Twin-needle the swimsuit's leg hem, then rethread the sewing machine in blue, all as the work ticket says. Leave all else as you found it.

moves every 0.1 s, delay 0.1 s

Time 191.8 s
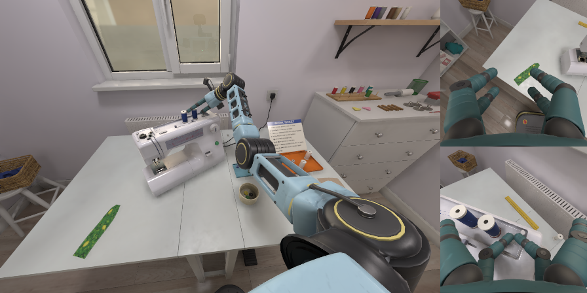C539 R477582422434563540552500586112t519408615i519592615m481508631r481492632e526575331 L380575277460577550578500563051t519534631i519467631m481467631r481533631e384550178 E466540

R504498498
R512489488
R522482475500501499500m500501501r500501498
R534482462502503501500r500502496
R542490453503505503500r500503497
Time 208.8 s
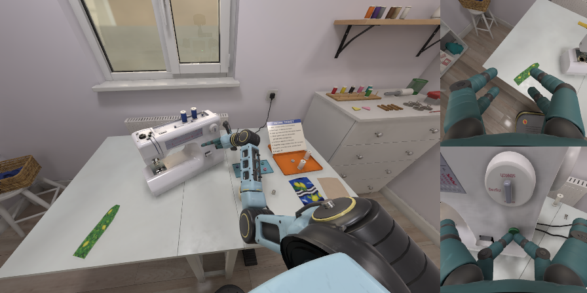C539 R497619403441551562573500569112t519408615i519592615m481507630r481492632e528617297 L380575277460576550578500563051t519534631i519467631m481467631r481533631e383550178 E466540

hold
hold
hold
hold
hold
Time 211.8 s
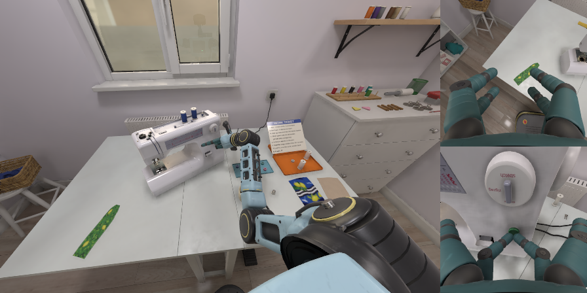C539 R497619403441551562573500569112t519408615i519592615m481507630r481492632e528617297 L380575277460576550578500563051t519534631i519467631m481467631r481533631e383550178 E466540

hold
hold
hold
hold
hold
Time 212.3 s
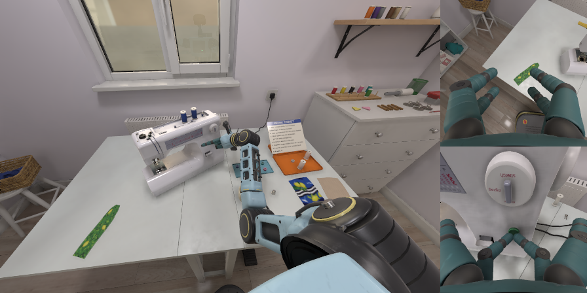C539 R497619403441551562573500569112t519408615i519592615m481507630r481492632e528617297 L380575277460576550578500563051t519534631i519467631m481467631r481533631e383550178 E466540

hold
hold
hold
hold
hold
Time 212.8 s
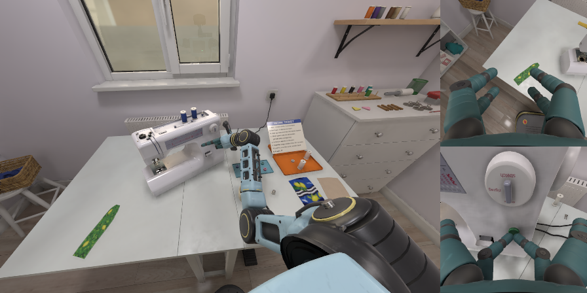C539 R497619403441551562573500569112t519408615i519592615m481507630r481492632e528617297 L380575277460576550578500563051t519534631i519467631m481467631r481533631e383550178 E466540

hold
hold
hold
hold
hold
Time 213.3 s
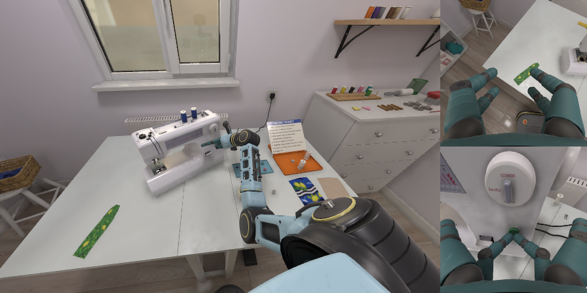C539 R497619403441551562573500569112t519408615i519592615m481507630r481492632e528617297 L380575277460576550578500563051t519534631i519467631m481467631r481533631e383550178 E466540

hold
hold
hold
hold
hold
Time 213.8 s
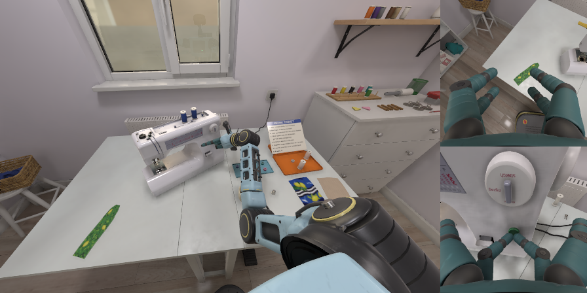C539 R497619403441551562573500569112t519408615i519592615m481507630r481492632e528617297 L380575277460576550578500563051t519534631i519467631m481467631r481533631e383550178 E466540

hold
hold
hold
hold
hold
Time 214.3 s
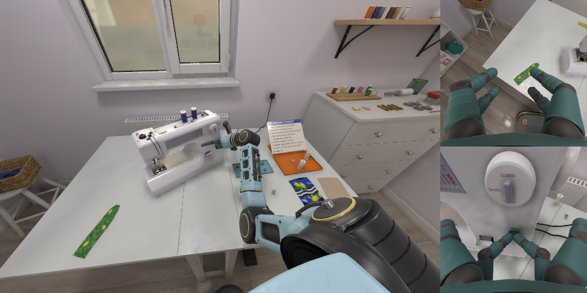C539 R497619403441551562573500569112t519408615i519592615m481507630r481492632e528617297 L380575277460576550578500563051t519534631i519467631m481467631r481533631e383550178 E466540

hold
hold
hold
hold
Rm500520506
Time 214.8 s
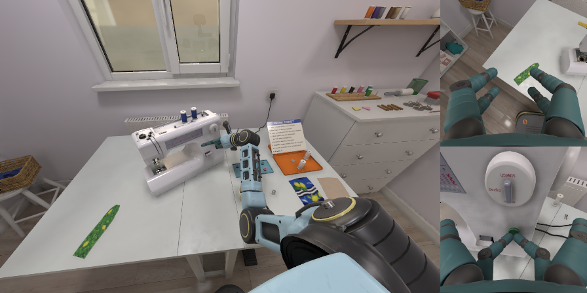C539 R497619403441551562573500569112t519408615i519592615m481507630r481492632e528617297 L380575277460576550578500563051t519534631i519467631m481467631r481533631e383550178 E466540

hold
hold
hold
hold
hold
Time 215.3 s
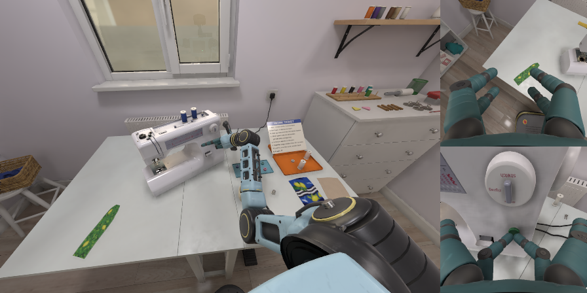C539 R497619403441551562573500569112t519408615i519592615m481507630r481492632e528617297 L380575277460576550578500563051t519534631i519467631m481467631r481533631e383550178 E466540

Rm500519506
hold
hold
hold
hold
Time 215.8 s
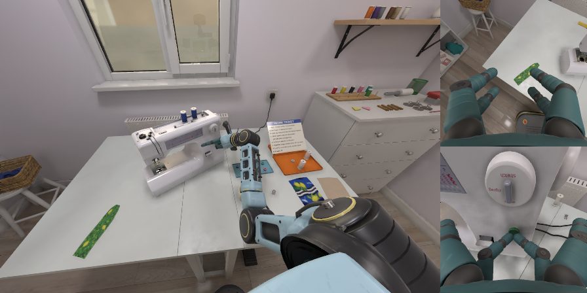C539 R497619403441551562573500569112t519408615i519592615m481507630r481492632e528617297 L380575277460576550578500563051t519534631i519467631m481467631r481533631e383550178 E466540

hold
Rm500518506
hold
R496502505
R499501501
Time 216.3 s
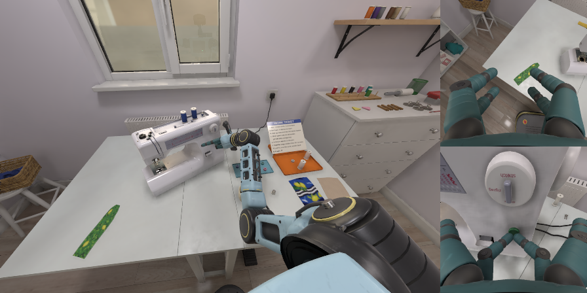C539 R497619403441551562573500569112t519408615i519592615m481507630r481492632e528617297 L380575277460576550578500563051t519534631i519467631m481467631r481533631e383550178 E466540

R503498495
R511487486m500518505
R519474477
R522457475500498500500m500499500
R518445479499496499500m500489497
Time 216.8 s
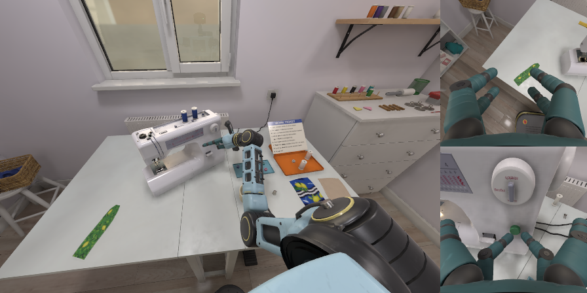C540 R501614397441551563572500569112t519408615i519592615m481523635r481492631e530618293 L380575277460577550578500563051t519534631i519467631m481467631r481533631e384550176 E466540

R510438490498494498500m500486496
R502436500498492498500
R493438511498492498500m500494498
R485442519499492499500
R475452528500494500500
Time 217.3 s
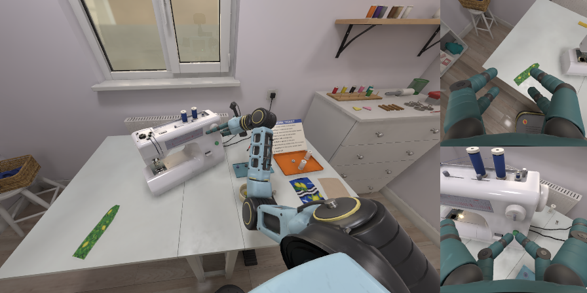C540 R502589395437554556566500575112t519408615i519592615m481509632r481492631e530608309 L380575277460577550578500563051t519534631i519467631m481467631r481533631e384550177 E466540

R467463535501495501500
R462476540501496502500
R460485541
R463495538
R467503533502500501500
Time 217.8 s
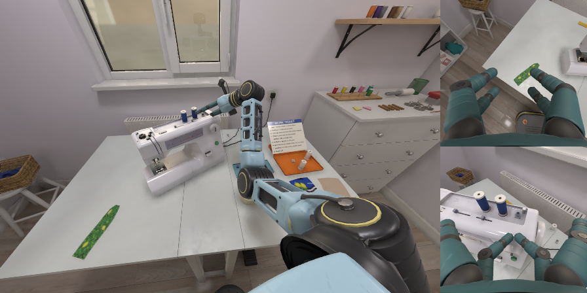C540 R488577410432553551560501580112t519408615i519592615m481508631r481492631e526592322 L380575277460577550578500563051t519534631i519467631m481467631r481533631e384550177 E466540

R474509526
R480513520
R488515513
R493515508
R498513503
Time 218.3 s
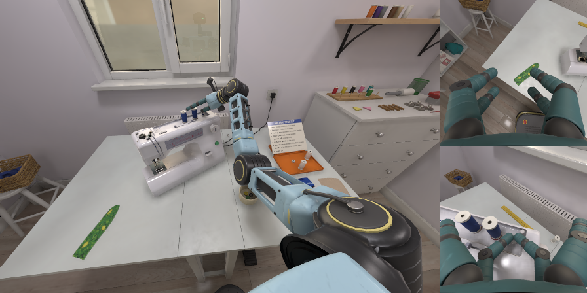C540 R479580420432552551560500580112t519408615i519592615m481508631r481492631e525587324 L380575276460577550578500563051t519534631i519467631m481467631r481533631e384550176 E466540

R499510500
R499506498
R496506496
R494505495m500499499r500498499
R493505494m500497499r500497500
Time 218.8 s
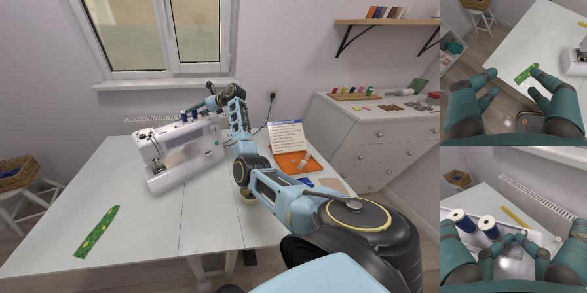C540 R477583421432551552561499579112t519408615i519592615m481510632r481494631e524588324 L380575277460577550578500563051t519534631i519467631m481467631r481533631e384550177 E466540

Rm500495499r500495501
R498505497m500496499r500495502
Rm500495499r500494503
hold
hold
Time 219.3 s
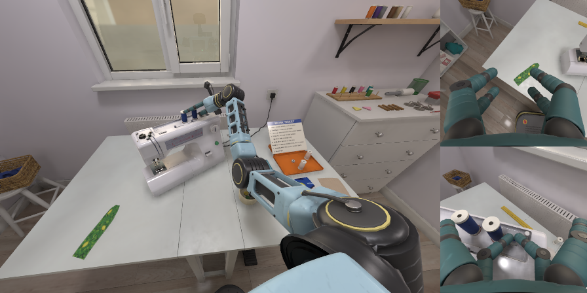C540 R476583420432551553561499579112t519408615i519592615m481509631r481492631e523589323 L380575277460577550578500563051t519534631i519467631m481467631r481533631e384550177 E466540

R499502499m500499500r500500501
R500499500m500499499
R501496500m500498498
R502493500
R502493500m500497498r500499500
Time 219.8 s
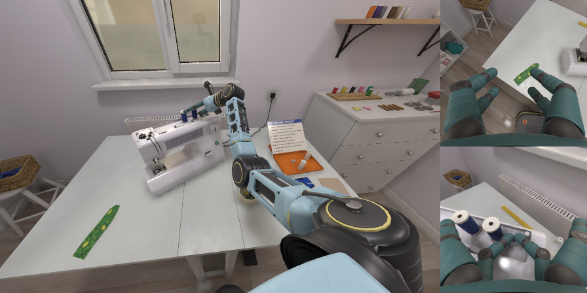C540 R476582420432552552561500579112t519408615i519592615m481508631r481492631e523588324 L380575277460577550578500563051t519534631i519467631m481467631r481533631e384550177 E466540

Rm500499500
Rm500501501
hold
hold
Rm500509501r500490500
Rm500510500
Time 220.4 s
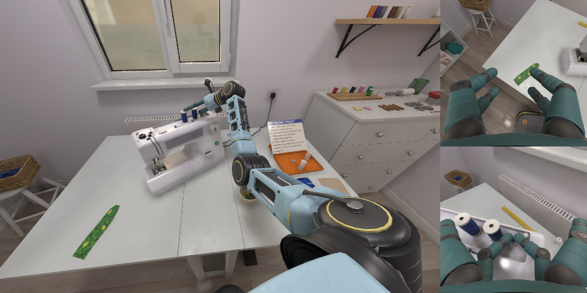C540 R476581420432552552561500580112t519408615i519592615m481508631r481491631e523587324 L380575276460577550578500563051t519534631i519467631m481467631r481533631e384550177 E466540

Rm500509500
hold
hold
hold
hold
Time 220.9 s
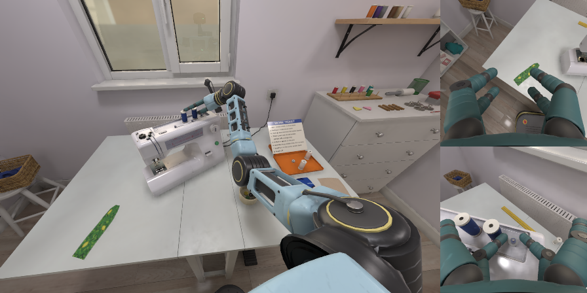C540 R476581420432552552561500580112t519408615i519592615m481518631r481482631e523587324 L380575276460577550578500563051t519534631i519467631m481467631r481533631e384550177 E466540

hold
hold
R500504499
R500509498
R499513498
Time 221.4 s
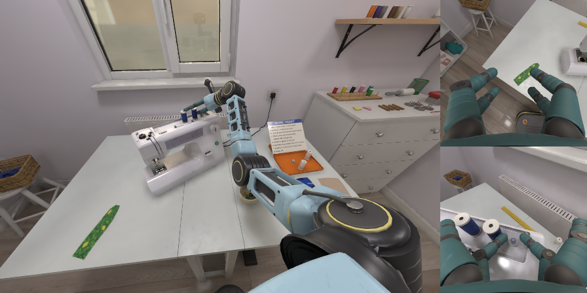C540 R476581420432552552561500579112t519408615i519592615m481518631r481482631e523587324 L380575276460577550578500563051t519534631i519467631m481467631r481533631e384550177 E466540

R499513498
R499510499
Rr500499500
Rm500502501r500497500
hold
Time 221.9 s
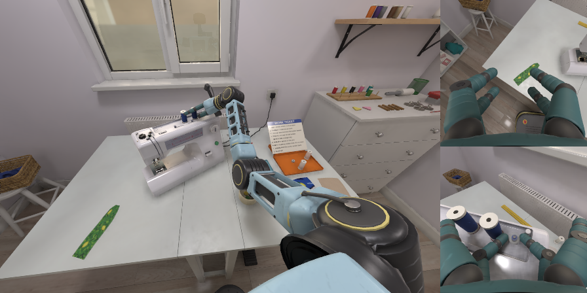C540 R476585420432552552561500579112t519408615i519592615m481518631r481483631e523590323 L380575277460577550578500563051t519534631i519467631m481467631r481533631e384550177 E466540

Rm500503502r500496500
Rm500504502r500495501
R500502500499499501500r500494501
Rm500505502r500494502
Rm500483495r500516496
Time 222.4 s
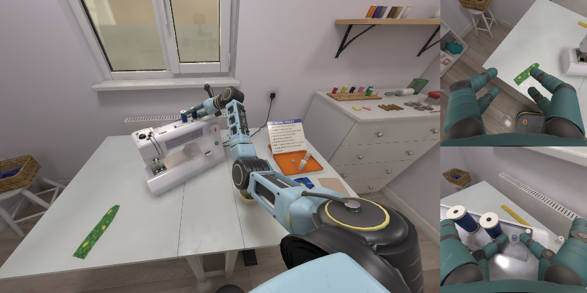C540 R476585420432552552560499580112t519408615i519592615m481518631r481482630e523589323 L380575277460577550578500563051t519534631i519467631m481467631r481533631e384550177 E466540

Rm500482494r500518495
R499502500
hold
hold
Rm500483494
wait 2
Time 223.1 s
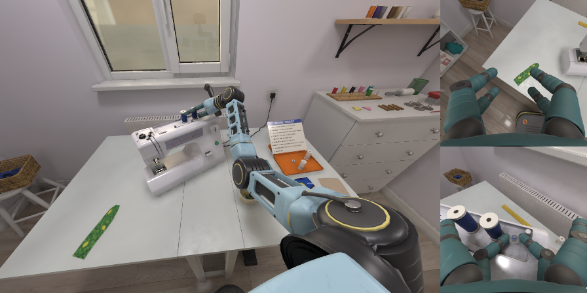C540 R476585420432552551560500580112t519408615i519592615m481516631r481486631e523589323 L380575277460577550578500563051t519534631i519467631m481467631r481533631e384550177 E466540

hold
hold
R499501500
R499500500
R499498500
R500496500
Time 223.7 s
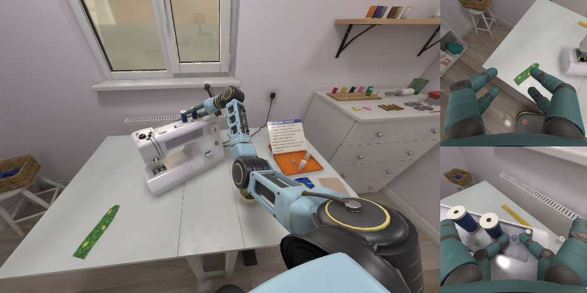C540 R476585420432552551560500580112t519408615i519592615m481516632r481486631e523589323 L380575277460577550578500563051t519534631i519467631m481467631r481533631e384550177 E466540

R500494499
R500493499
R499491499
R499490499
R499488499
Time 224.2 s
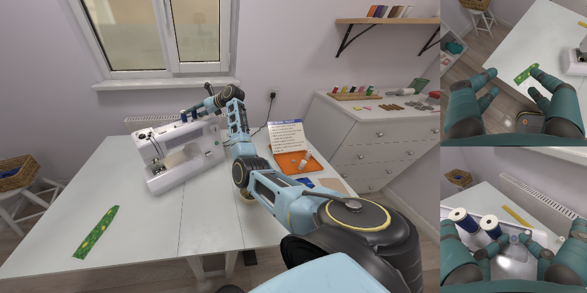C540 R476584420432552551560501580112t519408615i519592615m481516632r481486631e523588323 L380575276460577550578500563051t519534631i519467631m481467631r481533631e384550176 E466540

R500487498
R502484497
R505483495
R508483494
R509488494
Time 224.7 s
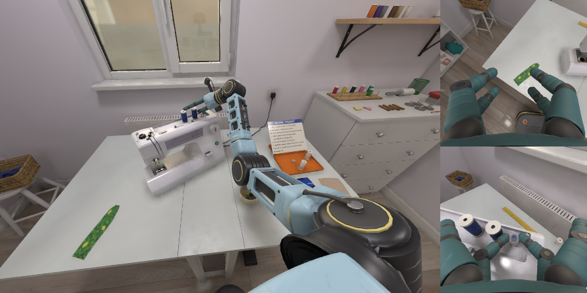C540 R477578419431552551560500580112t519408615i519592615m481515632r481486631e524587324 L380575276460577550578500563051t519534631i519467631m481467631r481533631e384550177 E466540

R508493496
hold
hold
R501499499
hold
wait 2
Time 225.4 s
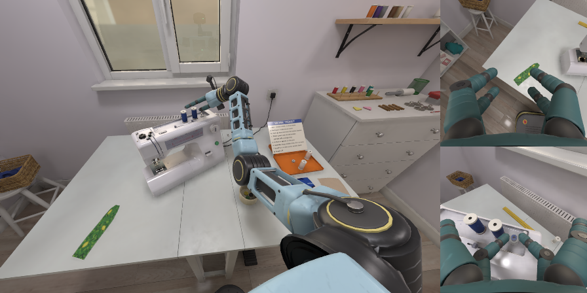C540 R478576418431552551560500580112t519408615i519592615m481515632r481486631e524587324 L380575276460577550578500563051t519534631i519467631m481467631r481533631e384550177 E466540

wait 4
Rm500497499r500501500
Rm500496498
Rm500494498r500502500
Rm500492497r500505499
Rm500491497r500508498
Rm500491497r500510497
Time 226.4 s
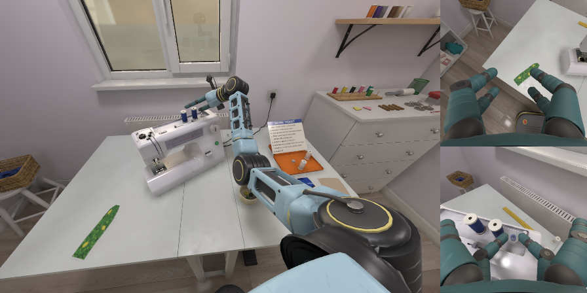C540 R478576418431552551560500580112t519408615i519592615m481515631r481483632e524587324 L380575276460577550578500563051t519534631i519467631m481467631r481533631e384550177 E466540

hold
hold
hold
R508497487501500501500
R515495474502500501500
R523494457502500502500
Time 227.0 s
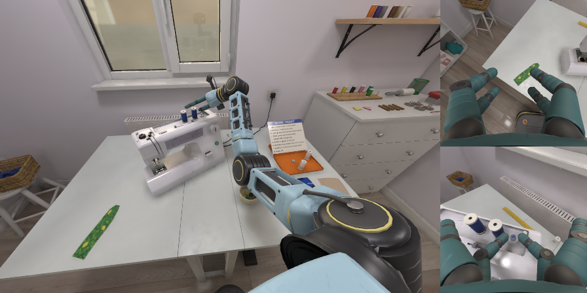C540 R479576416431551552560500580112t519408615i519592615m481515631r481484632e524590322 L380575276460577550578500563051t519534631i519467631m481467631r481533631e384550176 E466540

R526495446502501503500
R523502437502504503500e497544462
R517509433502507503500
R508518433502509503500
R498524434502510502500
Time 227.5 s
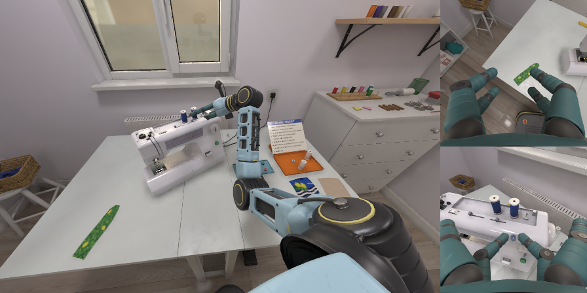C540 R488576393433546558565499576112t519408615i519592615m481515631r481484632e523608306 L380575277460577550578500563051t519534631i519467631m481467631r481533631e384550177 E466540

R486529438501510502500
R476531443501509502500e505531432
R466533450501508502500e516526440
R459535456500506501500e520520448
R454536461500505501500e519514458
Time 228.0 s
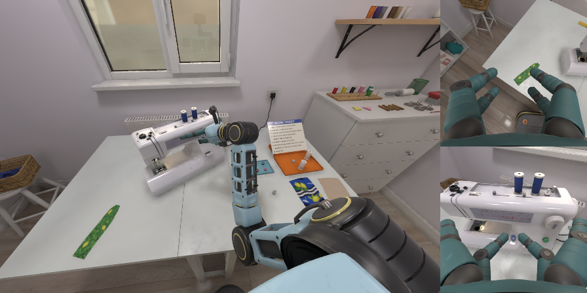C540 R480589370441543568575499566112t519408615i519592615m481515631r481484632e526621280 L380575277460577550578500563051t519534631i519467631m481467631r481533631e384550177 E466540

R451535464500504501500e516509466
R450535465500504501500e515506475
R449535467500504501500e512504483
R449535472500504501500e505502491
R448534481501503501500e498500501
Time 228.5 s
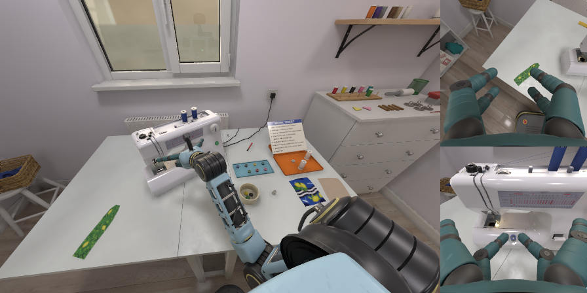C540 R461602357445543572579499561112t519408615i519592615m481515631r481484632e530624270 L380575277460577550578500563051t519534631i519467631m481467631r481533631e384550177 E466540

R449530494e489497513
R451527507e485494525
R456523518e483491534
R462520525e481489533
R470516528e481488529
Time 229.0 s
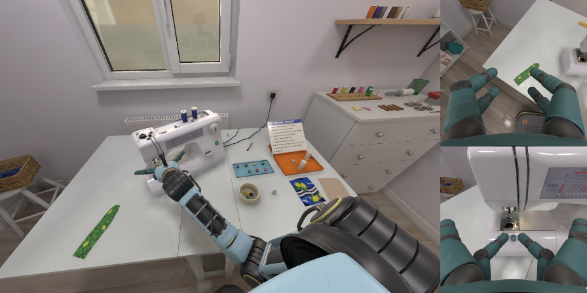C540 R439615355447542574581499558112t519408615i519592615m481515631r481484632e527622275 L380575277460577550578500563051t519534631i519467631m481467631r481533631e384550177 E466540

R477515529e482488523
R485516524e486491517
R490518517e491494511
R495517511e495496507
R497514508e496497505
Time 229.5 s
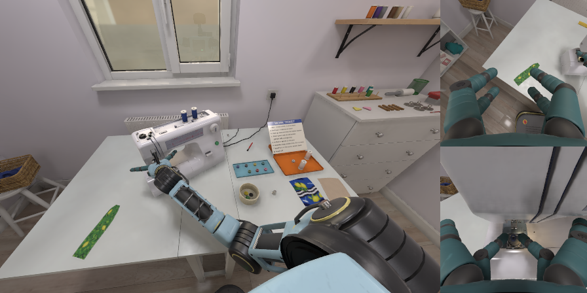C540 R429623366447542574581499559112t519408615i519592615m481515631r481484632e520618284 L380575277460577550578500563051t519534631i519467631m481467631r481533631e384550177 E466540

R499509505e498498503
Re498499502
hold
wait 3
R502499500
R502499501500501500500
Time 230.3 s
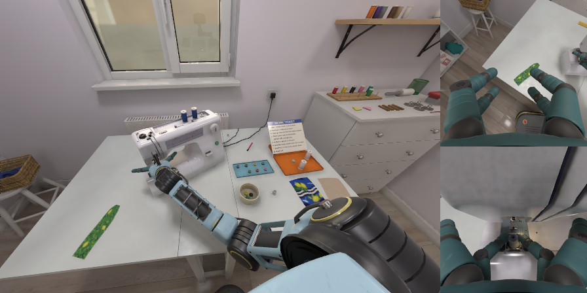C540 R428626368447542574581500559112t519408615i519592615m481515631r481484632e520618285 L380575277460577550578500563051t519534631i519467631m481467631r481533631e384550177 E466540

hold
hold
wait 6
R502501499
R502503499499499500500
R502505499
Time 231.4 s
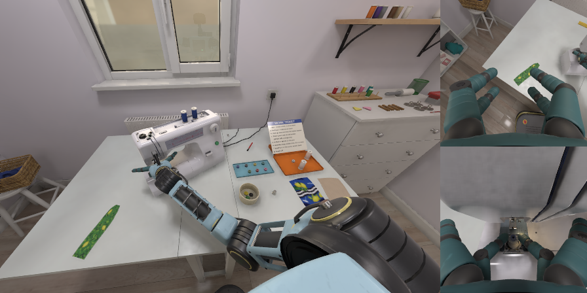C540 R428627368447542574581500558112t519408615i519592615m481515631r481484632e520618284 L380575277460577550578500563051t519534631i519467631m481467631r481533631e384550177 E466540

R502505499
R502504499
hold
hold
hold
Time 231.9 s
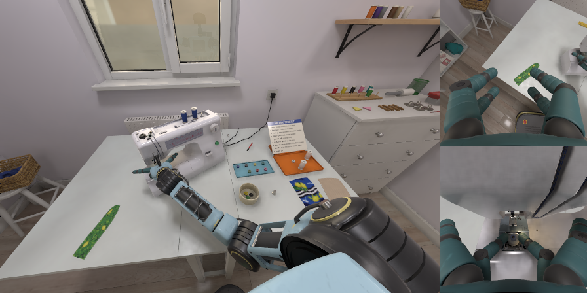C540 R428629367447543573581500559112t519408615i519592615m481515631r481484632e520618284 L380575277460577550578500563051t519534631i519467631m481467631r481533631e384550177 E466540

Rm500509500r500491500
Rm500518501r500482501
R501499500500500501500m500519501r500480501
Rm500519500r500482500
Rm500515499r500486498
Rm500509499r500492498
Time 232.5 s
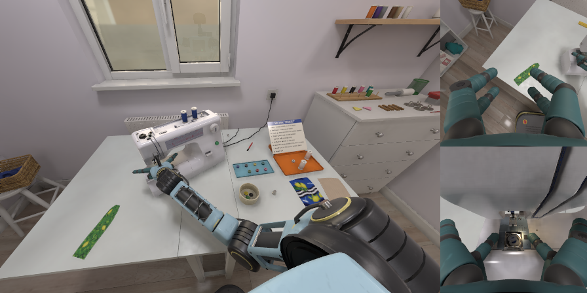C540 R428628368447542573581500559112t519408615i519592615m481538632r481461633e520618284 L380575277460577550578500563051t519534631i519467631m481467631r481533631e384550177 E466540

Rm500504499r500497499
hold
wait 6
R502490498
R504481495
R507472491
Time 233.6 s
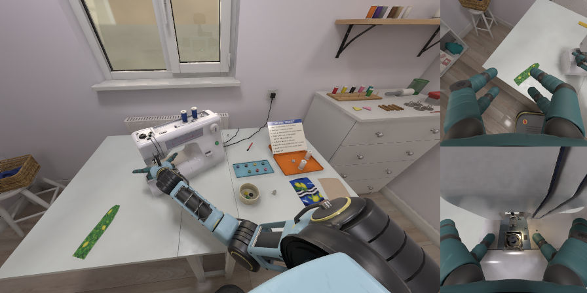C540 R429626367447542573581500559112t519408615i519592615m481542631r481458631e520618284 L380575277460577550578500563051t519534631i519467631m481467631r481533631e384550177 E466540

R509471487e504502498
R508478489
hold
hold
hold
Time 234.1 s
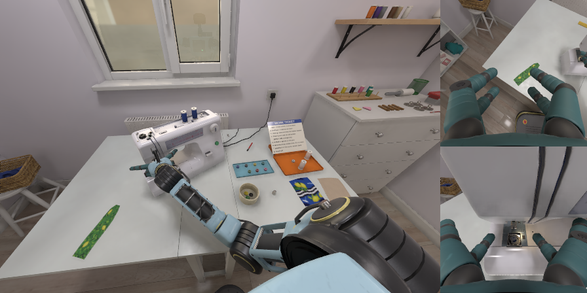C540 R431619364447542573581500559112t519408615i519592615m481542631r481458631e521619283 L380575277460577550578500563051t519534631i519467631m481467631r481533631e384550177 E466540

R501499500
hold
Rm500511501r500516500
Rm500512500r500516502
Rm500519497r500515501
Rm500523493r500515500
Rm500520494r500516499
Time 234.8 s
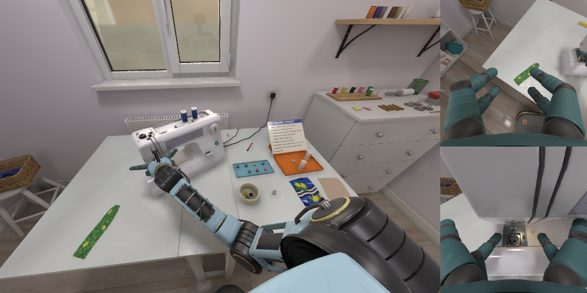C540 R431619364447542573581500559112t519408615i519592615m481557630r481474633e521619283 L380575277460577550578500563051t519534631i519467631m481467631r481533631e384550177 E466540

Rm500515495r500516498
Rm500510497
Rm500509497
Rm500508497
Rm500508496
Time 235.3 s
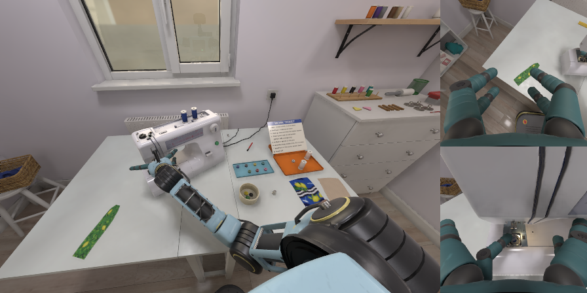C540 R431619364447542573581500559112t519408615i519592615m481577624r481491631e521619283 L380575277460577550578500563051t519534631i519467631m481467631r481533631e384550177 E466540

Rm500508495
Rm500508495
Rm500507495
Rm500506496
R501499500500501500500
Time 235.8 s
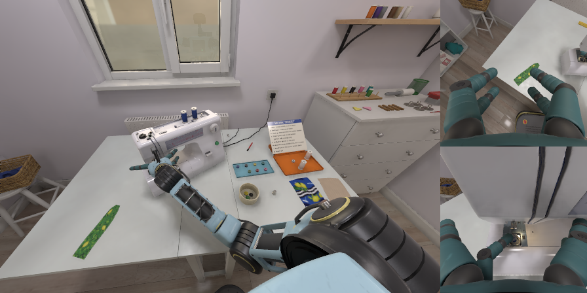C540 R431619364447542573581500559112t519408615i519592615m481589617r481491631e521619283 L380575277460577550578500563051t519534631i519467631m481467631r481533631e384550177 E466540

R501499499501504500500e498499502
R502499499501509500500e497498503
R502500499502514500500e493496504
R502500500502518501500e489494503
R501500499503520501500e485492504
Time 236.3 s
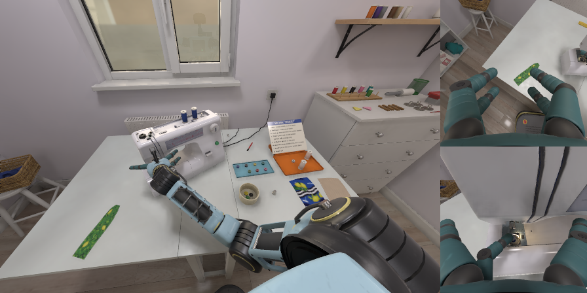C540 R431619364453542578585500552112t519408615i519592615m481593615r481492631e520618284 L380575277460577550578500563051t519534631i519467631m481467631r481533631e384550177 E466540

R501502500503521501500e484490507
R499505503503518501500e484488511
R497510507502514501500e484488511
R494514511501509501500e485488511
R492516513
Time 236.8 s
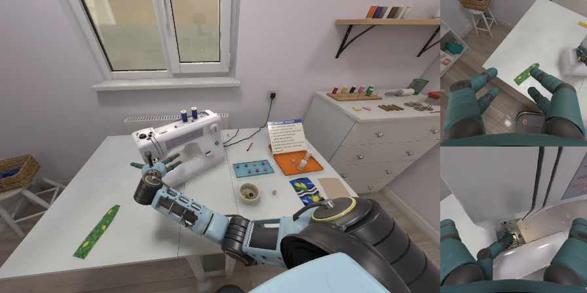C540 R431621365476538589597500526112t519408615i519592615m481593615r481492631e513613288 L380575277460577550578500563051t519534631i519467631m481467631r481533631e384550177 E466540

R493516511
R496515507
R501512502
R505508499
R508505497
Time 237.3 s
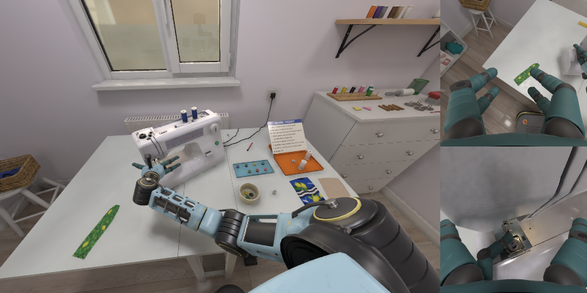C540 R428627369478538590597500523112t519408615i519592615m481593615r481492631e511612289 L381575277460577550578500563051t519534631i519467631m481467631r481533631e384550177 E466540

R510502496
R510501496
R509499497
hold
R504500499r500501500
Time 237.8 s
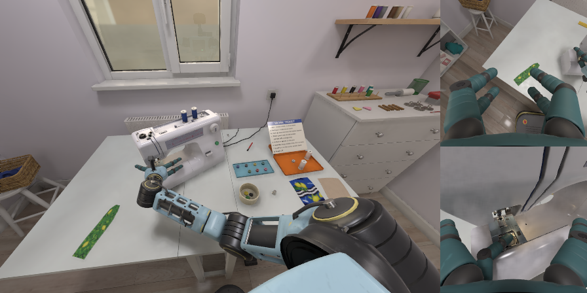C540 R431628367478538590597500524112t519408615i519592615m481593615r481490631e514614288 L380575277460577550578500563051t519534631i519467631m481467631r481533631e384550177 E466540

R502500499r500504499
R501501500r500506499
R499502501r500509498
R499502501r500510497
R499503501r500509496
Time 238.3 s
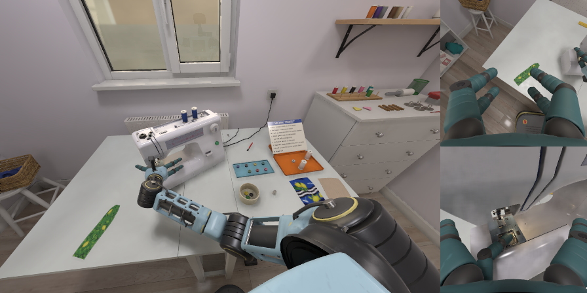C540 R431628368478537590597500524112t519408615i519592615m481593615r481493632e514613288 L381575277460577550578500563051t519534631i519467631m481467631r481533631e384550177 E466540

R500504501
R500504501r500504497
R501504501r500501498
Rr500498499
Rr500496501
